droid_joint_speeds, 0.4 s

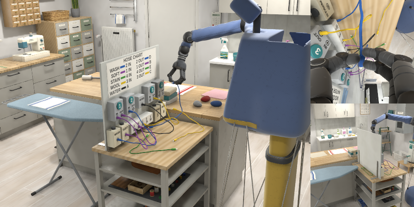R joints 114 65 -123 100 -57 27 -40, 756 -419 370, 8 46 -89, -99 17 0, 4, tips 0 -16 159, 15 8 162, -15 13 161. Torso joints 889. Base. Camera -516 1993 1134, 49 -81 -32, -86 -51 -2

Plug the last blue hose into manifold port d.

[0.00, 0.00, 0.00, 0.00, 0.00, 0.00, 0.00, 1.00, 0.000, 0.000, 0.000, 0.000, 0.000, 0.000, 0.000, 0.000, 0.000, 0.000, 0.000, 0.000, 0.000]
